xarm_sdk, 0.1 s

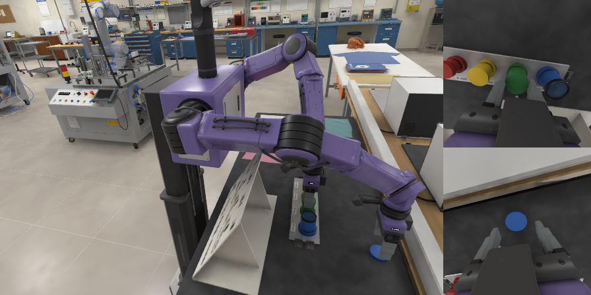R 611 -158 852, 0 0 -100, -1 -100 0, 76. L 400 -36 871, 1 0 -100, -1 -100 0, 47. Base. Camera 369 -780 1502, -31 81 -50, 95 31 -7
right.set_servo_cartesian([610.5, -158.2, 852.2, -180.0, 0.0, -0.6])
right.set_gripper_position(687)
left.set_servo_cartesian([400.0, -35.6, 871.0, -179.8, -0.5, -0.4])
left.set_gripper_position(424)
base.move(0.0, 0.0, 0.0)

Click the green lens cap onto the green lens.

right.set_servo_cartesian([611.4, -158.7, 851.9, -180.0, 0.1, -0.6])
left.set_servo_cartesian([398.4, -37.0, 872.8, -179.8, -0.2, -0.4])
left.set_gripper_position(336)
base.move(-0.2, 0.0, 0.0)
